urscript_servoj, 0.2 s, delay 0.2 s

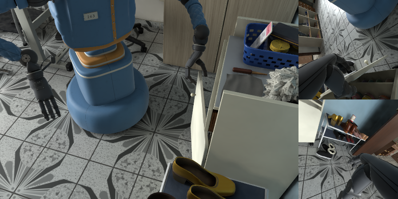R joints 97 87 -119 136 -162 50 -100, 445 -351 610, 0 0 -100, 100 0 0, 96, tips 17 -13 122, 29 106 123, 6 107 125, -18 107 121. L joints 18 52 -16 108 62 -57 -98, 537 348 544, 62 20 -76, 16 91 37, 49, tips 17 -14 123, 27 -80 124, 6 -80 124, -15 -80 121. Torso joints 132. Camera 1333 -307 1477, -61 29 -73, 45 89 -3
servoj([1.6995, 1.5232, -2.0790, 2.3774, -2.8357, 0.8672, -1.7488]) # right
rq_move(0) # right
set_thumb([0.017, -0.013, 0.122]) # right
set_index([0.029, 0.106, 0.123]) # right
set_middle([0.006, 0.107, 0.125]) # right
set_ring([-0.018, 0.107, 0.121]) # right
servoj([0.3155, 0.9093, -0.2855, 1.8850, 1.0905, -0.9992, -1.7087]) # left
rq_move(124) # left
set_thumb([0.017, -0.014, 0.123]) # left
set_index([0.027, -0.080, 0.124]) # left
set_middle([0.006, -0.080, 0.124]) # left
set_ring([-0.015, -0.080, 0.121]) # left
set_torso([0.132])

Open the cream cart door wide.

servoj([0.3173, 0.9013, -0.2942, 1.8649, 1.0909, -0.9890, -1.7243]) # left
rq_move(122) # left
set_ring([-0.016, -0.080, 0.121]) # left
